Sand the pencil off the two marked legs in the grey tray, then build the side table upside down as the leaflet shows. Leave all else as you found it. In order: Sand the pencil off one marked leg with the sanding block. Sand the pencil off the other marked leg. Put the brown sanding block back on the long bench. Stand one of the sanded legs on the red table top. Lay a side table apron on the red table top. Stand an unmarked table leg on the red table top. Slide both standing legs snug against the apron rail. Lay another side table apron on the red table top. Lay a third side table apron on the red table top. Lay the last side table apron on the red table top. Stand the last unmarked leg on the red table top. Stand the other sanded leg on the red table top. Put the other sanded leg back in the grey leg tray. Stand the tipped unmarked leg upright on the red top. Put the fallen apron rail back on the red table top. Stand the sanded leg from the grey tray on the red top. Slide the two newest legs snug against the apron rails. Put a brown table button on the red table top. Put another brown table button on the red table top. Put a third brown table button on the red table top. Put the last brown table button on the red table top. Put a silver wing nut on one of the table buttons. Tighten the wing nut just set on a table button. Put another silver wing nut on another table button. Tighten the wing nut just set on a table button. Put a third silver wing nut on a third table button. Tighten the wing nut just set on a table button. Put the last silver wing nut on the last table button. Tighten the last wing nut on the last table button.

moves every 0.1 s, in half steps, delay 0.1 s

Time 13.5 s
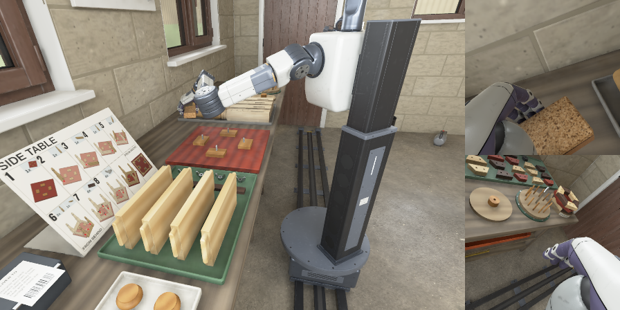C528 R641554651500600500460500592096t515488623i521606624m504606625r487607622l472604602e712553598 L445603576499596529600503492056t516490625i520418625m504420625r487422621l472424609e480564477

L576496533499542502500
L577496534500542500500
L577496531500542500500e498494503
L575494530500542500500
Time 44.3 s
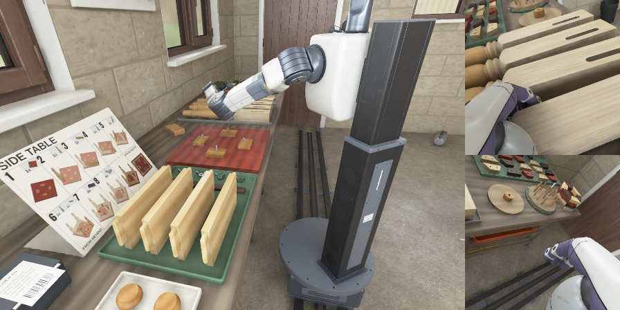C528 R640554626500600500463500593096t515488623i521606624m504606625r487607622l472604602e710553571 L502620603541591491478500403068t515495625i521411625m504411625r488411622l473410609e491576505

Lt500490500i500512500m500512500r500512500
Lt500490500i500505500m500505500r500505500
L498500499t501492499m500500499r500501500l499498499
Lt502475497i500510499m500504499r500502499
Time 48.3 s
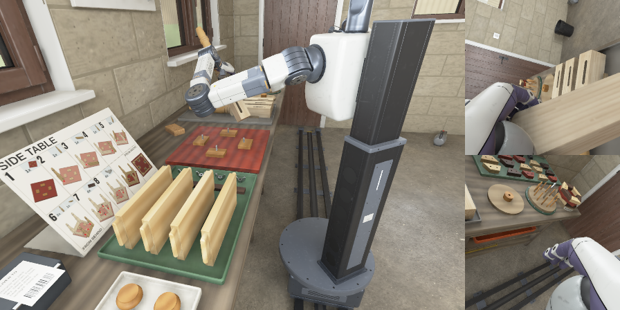C528 R640554626500600500463500593096t515488623i521606624m504606625r487607622l472604602e710553571 L492569584487583554413517453054t516488624i521419626m504419625r488419622l473412609e473561474

L456482469521530515500
L454484467521530515500
L453486466522530513500e497494473
L451488465522532513500t499465491r500505499e497494476
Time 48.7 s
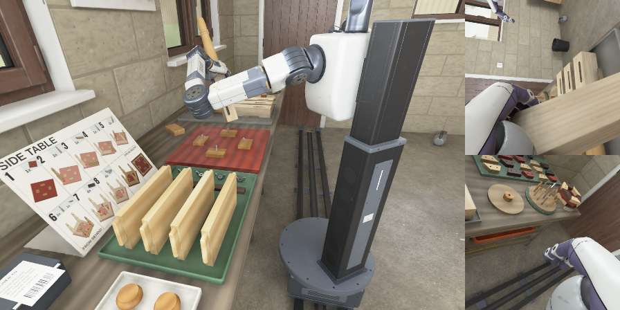C528 R640554626500600500463500593096t515488623i521606624m504606625r487607622l472604602e710553571 L484565579492573567405514473054t517488624i521419626m504419625r488419622l473412609e472561468

L450490464523532512500
L449494461523532512500
L447496460525530510500
L449498458525530510500t498464491m501511498
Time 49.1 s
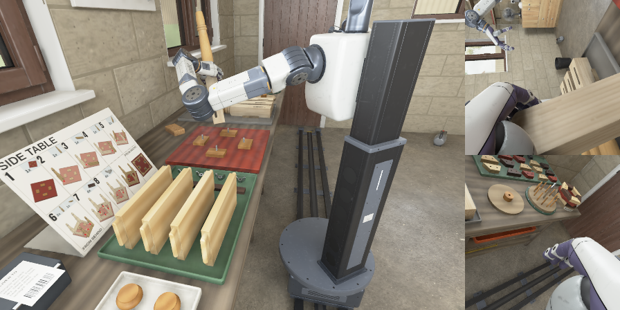C528 R640554626500600500463500593096t515488623i521606624m504606625r487607622l472604602e710553571 L475564572502562579400509496054t517488624i521419626m504419625r488420622l473412609e472560464

L448500456526530509500
L449502454526530509500
L454504457521526508500
L467504467515518506500t497465491i499520496
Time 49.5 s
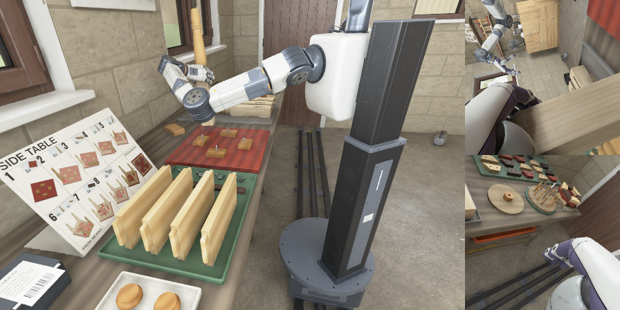C528 R640554626500600500463500593096t515488623i521606624m504606625r487607622l472604602e710553571 L465564564516547587401502517054t517488624i521419626m504419625r488419622l473412609e473562463

L482500480509512504500
L493498490
L500496497502502501500
hold
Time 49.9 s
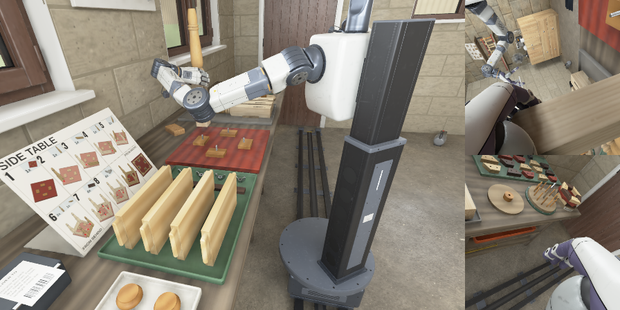C528 R640554626500600500463500593096t515488623i521606624m504606625r487607622l472604602e710553571 L461565560521542588403499524054t516488624i521420625m504419625r488419622l473412609e473562464

hold
hold
hold
hold
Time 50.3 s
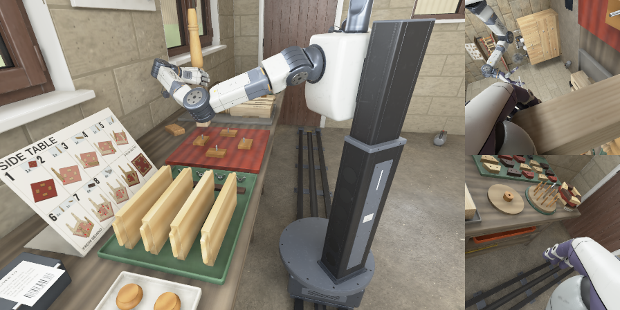C528 R640554626500600500463500593096t515488623i521606624m504606625r487607622l472604602e710553571 L461565561521542588403499524054t516488624i521420625m504419625r488419622l473412609e473563464

Lt497465492
hold
hold
L499510494
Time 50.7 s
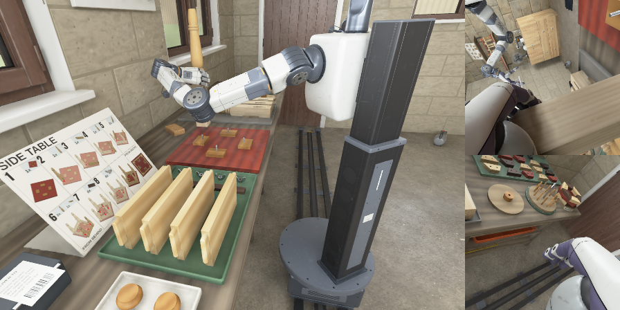C528 R640554626500600500463500593096t515488623i521606624m504606625r487607622l472604602e710553571 L461565561521542588403499524054t516489624i521420625m504419625r488419622l473412609e473563464

L498522489497502500500e500498490
L497526488
L499518492
L501514496t497464491
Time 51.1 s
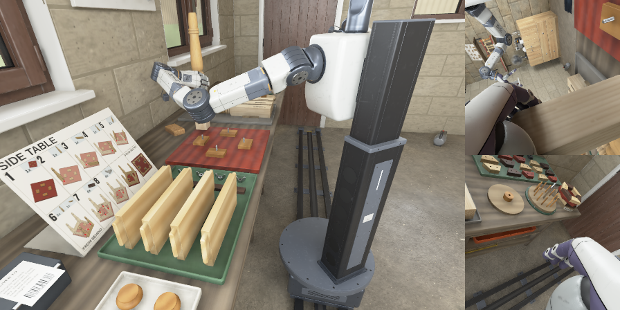C528 R640554626500600500463500593096t515488623i521606624m504606625r487607622l472604602e710553571 L461569559522544587403499525054t515489625i521420625m504419625r488419622l473412609e473563463

L501512498
hold
hold
Lt498463491
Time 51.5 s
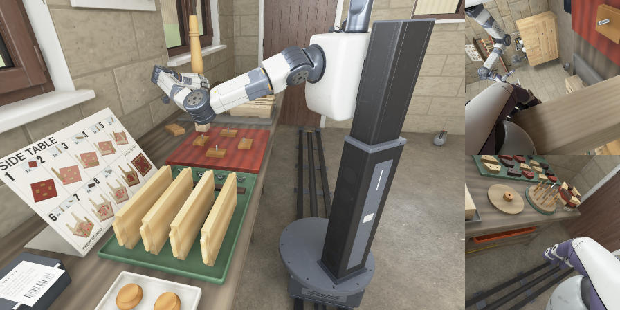C528 R640554626500600500463500593096t515488623i521606624m504606625r487607622l472604602e710553571 L461571559522543587403499525054t514489624i521420625m504419625r488419622l473412609e473564463

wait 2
L500502500t499481498i500510499m500506499r500502500
Lt501500500i500501500m500501500r500501500
Lt500502500i500498500m500498500r500498500l500498499
L503500500t500503500i500495500m500495500r500495500l500496499
Lt500509499i500489500m500489500r500489500l500492497
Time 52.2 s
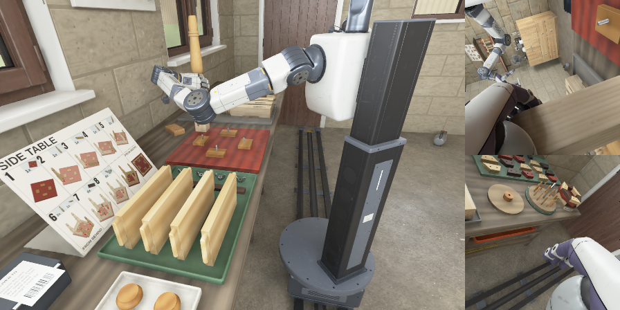C528 R641554626500600500463500593096t515488623i521606624m504606625r487607622l472604602e710552571 L461571559522543587403499525059t515492625i521419625m504418625r488418622l473412609e473564463

Lm500491500r500492500l499493497
L500500500i500495500m500495500l499495498
Lt500500501l499501500
Lt500497501l500503502
